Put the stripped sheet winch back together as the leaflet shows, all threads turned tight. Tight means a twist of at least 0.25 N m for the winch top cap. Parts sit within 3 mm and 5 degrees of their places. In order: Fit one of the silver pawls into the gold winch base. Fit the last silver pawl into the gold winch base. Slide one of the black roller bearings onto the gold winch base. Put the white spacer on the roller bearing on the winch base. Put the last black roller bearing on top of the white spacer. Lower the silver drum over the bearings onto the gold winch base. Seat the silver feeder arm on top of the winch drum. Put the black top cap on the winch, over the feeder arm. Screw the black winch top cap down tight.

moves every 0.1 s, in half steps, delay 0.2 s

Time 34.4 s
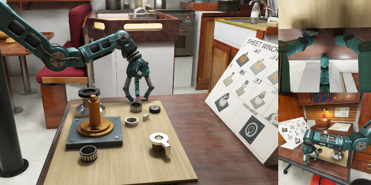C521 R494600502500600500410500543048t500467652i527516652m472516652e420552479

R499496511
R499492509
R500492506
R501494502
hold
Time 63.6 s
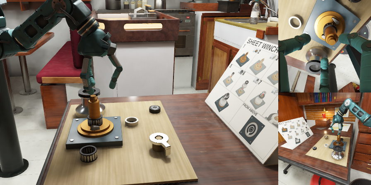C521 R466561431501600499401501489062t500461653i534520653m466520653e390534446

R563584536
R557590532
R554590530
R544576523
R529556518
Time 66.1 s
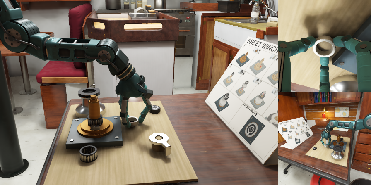C521 R488597444500600500401500490039t500472652i524514652m476514652e406528449

R479406488
R466404480501496502500
R451412472501494502500
R438420466
R428430461501496502500
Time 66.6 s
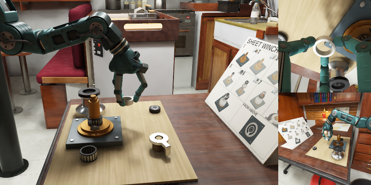C521 R483576441500600500401500486039t500472652i524514652m476514652e402530448

R422446455501496502500
R419464453501494502500
R435492465
R458516476
R482520489501498502500
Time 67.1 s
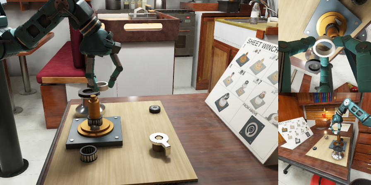C521 R464561430501600500402501482039t500472652i524514652m476514652e392534445

hold
hold
R500500500
hold
R500510500
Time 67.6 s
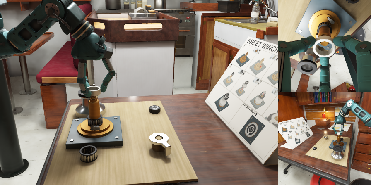C521 R461564428500600501402500481039t500472652i524514652m476514652e387535445

R500522500498500501500
R500526500
R501524502
R500518500
R500518500
R500526500
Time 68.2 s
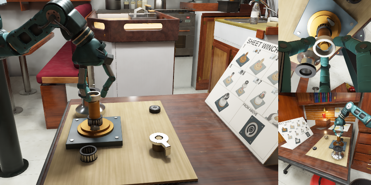C521 R461569428500600500402500481039t500472652i524514652m476514652e386535446

R500538500m516490492
R500546500
R500548500
R500538500
R500526500m516490492
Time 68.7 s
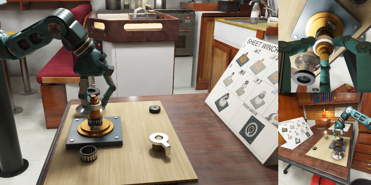C521 R461577428499600500402499481039t500472652i524514652m476514652e384536447

R500512500m516490492
R500504500m516489492
Rm516489493
Rm516489493
Rt500510497i489493496m512492495
Rt500503499i496498499m504497499
R500498500t500499500i501500500m499500500
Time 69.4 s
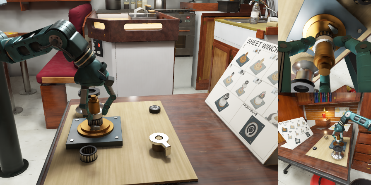C521 R461583428500600500402500481039t500472652i524514652m476514652e382536447

Rt500499500
R500492500t500498500i501501500m499501500
R500470500500498500500t500498500i502501500m498501500
R500442500500494500500t500494500i506503500m495503500
R500418494500488500500t500491500i508505500m492505500
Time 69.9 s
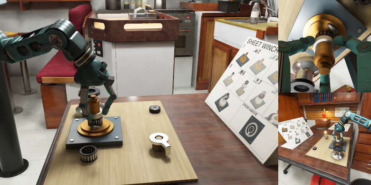C521 R461582428500600500402500481043t500470652i525515652m474515653e382536447

R501416483500484500500t500493500
R500458449500480500500
R500510418501480502500i502501500
R499546403501480502500
R498558406500480500500
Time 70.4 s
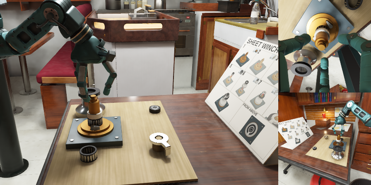C521 R461566424501600499405500470061t500461652i533519653m466519653e388534444

R499568414500480500500
R500572424500480500500
R499564448500484500500
R498552469497488499500
R498532488
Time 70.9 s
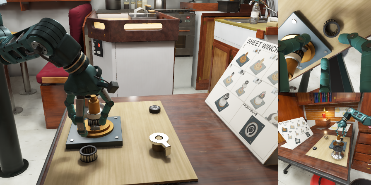C521 R461581401500600501412500453062t500461652i534520653m466520653e394531433

hold
R500500500500500500500
hold
hold
R503512501t500503500i497499500m503498500
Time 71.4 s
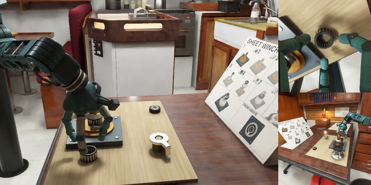C521 R460588397500600500414500449062t500461652i534520653m466520653e395530430

R503524503t500505500i496497500m505497500
R503530501
R501530502t500505500i496497500m505497500
R500522500t500505500i496497500m505497500
R500514500t500505500i496497500m505497500
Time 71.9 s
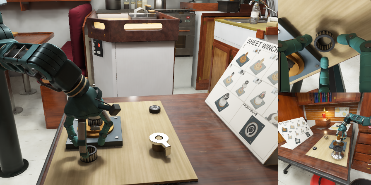C521 R461592397500600500414500449054t500465652i531518653m469518653e395530430

R500506500t500505500i496497500m505497500
Rt500505500i496497500m505497500
Rt500502499i497498499m503498499
Rt500506497i491495496m509495496
Rt500511495i485491493m515491493
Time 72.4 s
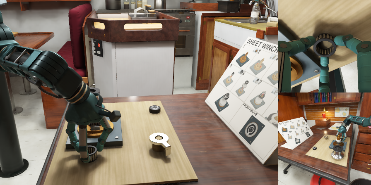C521 R461596397500600500414500449043t500471653i526515653m475515653e395530430

Rt500513495i483490492m517490492
R500494500i484491493
R500472500m516491493
R501444502
R501418510500504500500
R499404522
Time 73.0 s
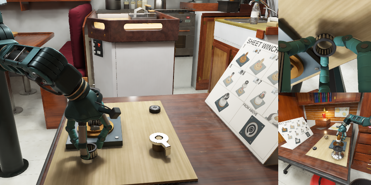C521 R461592397500600500414500449040t500471652i525514652m476514652e395530430

R499404540500506500500
R499410555
R501422571501504502500
R501432580501506502500
R501446590
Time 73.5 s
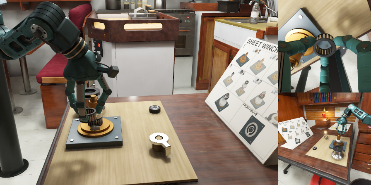C521 R461569406501600499412500452040t500472652i525514652m476514652e394531434

R501462590502504499500
R501490571502504499500
R501516546
R501518521
R500508506
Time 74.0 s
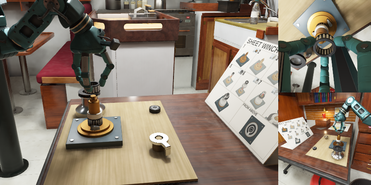C521 R461561427500600500410500456040t500472652i525514652m476514652e391534443

hold
R500500500
R500502500
R500512500
R500522500
R500526500
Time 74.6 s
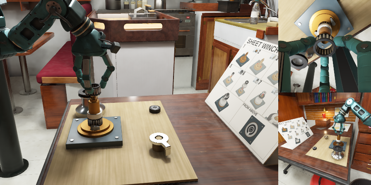C521 R461562428500600500410500455040t500472652i525514652m476514652e391534443

R500522500
R500518500
R500516500
R500522500
R500528500
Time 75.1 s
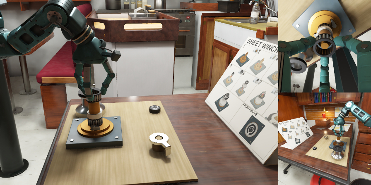C521 R461567428500600500410500455040t500472652i525514652m476514652e389534444

R502532499
R502530499
R500522500
R500516500
R502510499
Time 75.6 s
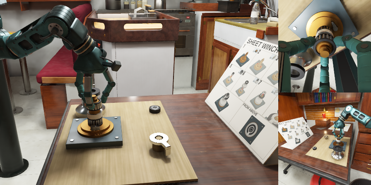C521 R461574428500600500410500455040t500472652i525514652m476514652e387535445

Ri485490493m515490493
Ri485490493m515490493
Ri485490493m515490493
Rt500509497i489492495m512492495
R500498500t500503499i496497499m504497499
Rt500499500i501500500m499500500
R500496500t500499500i501501500
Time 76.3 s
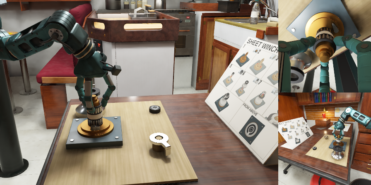C521 R461577428500600500410500456040t500472652i525514652m476514652e386535445

R500492500t500498500i501501500m499501500
R501472502t500498500i502501500m498501500
R498448507t500494500i505503500m494503500
R493434530t500489500i509505500m489506500
R485434556t500484500i513508500m486508500
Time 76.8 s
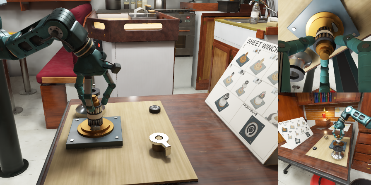C521 R461574428500600500410500455045t500469652i527516652m474515653e387535445

R476454580t500482500i516509500m484509500
R472480592t500486500i513507500m487507500
R471504596
R473520596500502500500
R474534591
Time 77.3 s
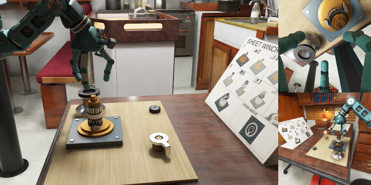C521 R457561443500600500411500455086t500448652i544525653m456525653e384536449

R475546584
R482548561
R491544535
R496528514
hold
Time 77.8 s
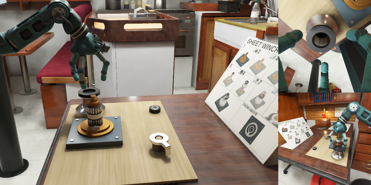C521 R450570465500600499410500456093t500445652i547527652m453527653e373537453

hold
hold
R502512499t500506500i496498500m504498500
R504524499
R504530499i496498500
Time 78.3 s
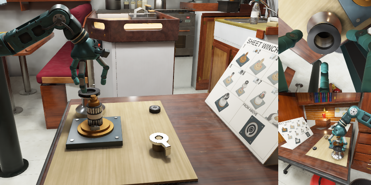C521 R450574467500600500410500456093t500445652i547527652m453527653e372537453

R502530499t500505500i496498500m504498500
R500522500t500505500i496498500m504498500
R500514500t500505500i496497500m504498500
Rt500505500i496497500m504497500
Rt500504500i496497500m504497500
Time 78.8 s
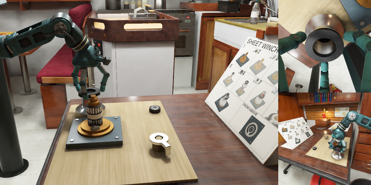C521 R450580467500600500410500456080t500453652i542524652m458524653e370537453

R500500500t500499500i496497500m505497500
Rt500501500i499499500m502499500
Rt500512498i486492497m514492497
Rt500523494i474485491m527484491
Rt500530490i465480484m536479484
Ri466480485
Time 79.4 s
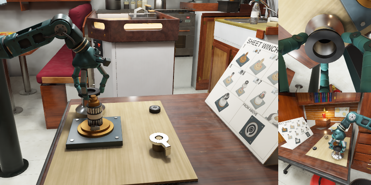C521 R451581467500600500410500456071t500457652i537522653m461522653e370537453

Rt500528491
hold
R500494500
R500472500
R501444497
R507412489501504497500
R507388477502508499500
R511388463500512500500
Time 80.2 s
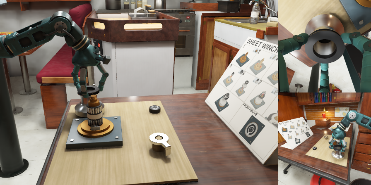C521 R450577467500600500410499456069t500458652i537521652m462522652e371537453

R515398451500516500500
R517414437500516500500
R520422428500516500500
R521434419500514500500
R523446412500512500500
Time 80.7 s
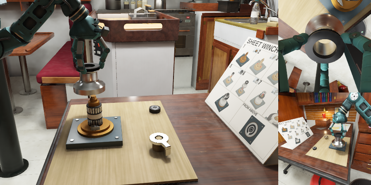C521 R454553456500600501406500466069t500458652i537521652m462522652e384536452

R523466406498512501500
R524482408498512501500
R517504431500510500500
R509518459499506498500
R501514485
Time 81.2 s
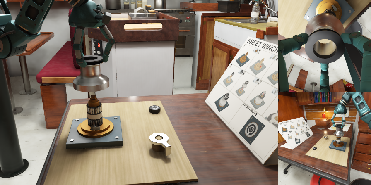C521 R460544434499600501403500477069t500458652i537521652m462522652e397532444

R499500498497502499500
hold
hold
hold
hold
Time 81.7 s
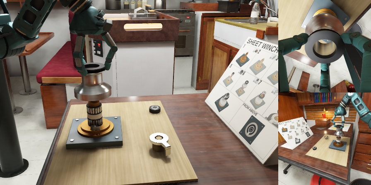C521 R461547428500600500402500481069t500458652i537521652m462522652e396532442

R496490501
hold
hold
hold
hold
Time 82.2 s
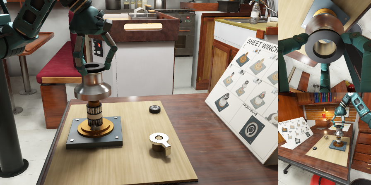C521 R461547428500600500402500481069t500458652i537521652m462522652e396532442

R498508501
R498526501
R498538501
R498536501
R498532501m534479485
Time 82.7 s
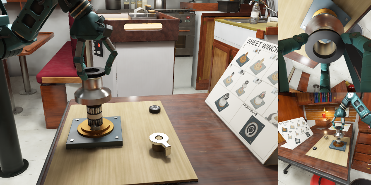C521 R461552428500600500402500481069t500458652i537521652m462522652e394533443

R498526501
R498518501
R498512501
R498516501
R498522501
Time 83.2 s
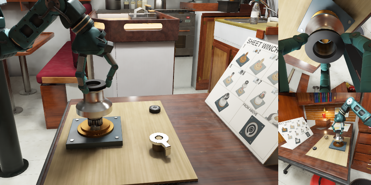C521 R461561428500600500402500481069t500458652i537521652m462522652e389534445

R498528501
R498526501
R498520501
R498514501
R498510501i467480485m534479485
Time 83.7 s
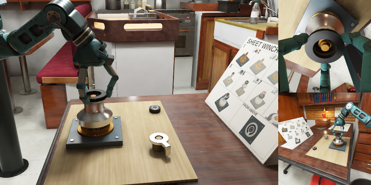C521 R461569428500600500402500481069t500458652i537521652m462522652e386535446

R498510501i467480485m534479485
R498508501i467480485m534479485
R498504501i467480485m534479485
Ri467480485m534479485
Ri467480485m534479485
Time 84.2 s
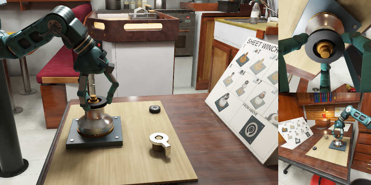C521 R461574428500600500402500481069t500458652i537521652m462522652e384535447

Ri467480485m534479485
Ri467480485m534479485
R498500501t500521494i474484491m526483491
Rt500507498i491494498m509494498
R497496499t500499500i501500500m499500500
Rt500499500
R498492501t500499500i501501500m499501500
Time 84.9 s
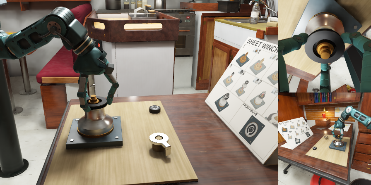C521 R461574428501600500402501481070t500457652i537521652m461522652e384535447

R498472501t500498500i502501500m499501500
R502448499t500495500i505503500m496502500
R516432492t500493500i506503500m495503500
R537434484t500495500m497502500
R562460471i502501500
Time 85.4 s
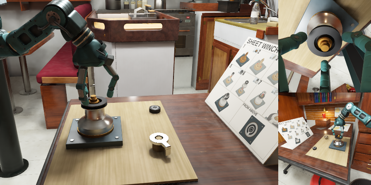C521 R462567428501600500402501481079t500453652i541524652m458524653e386535446

R582490462
R592510459
R594518458
R592522459
R590524459
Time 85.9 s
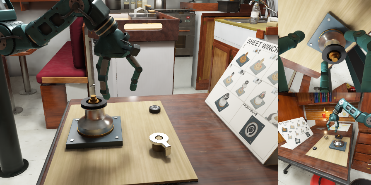C521 R480561420500600500402500481085t500449652i544525652m456525653e403529439

R590526459
R587528458
R573526465
R553520476
R527510487
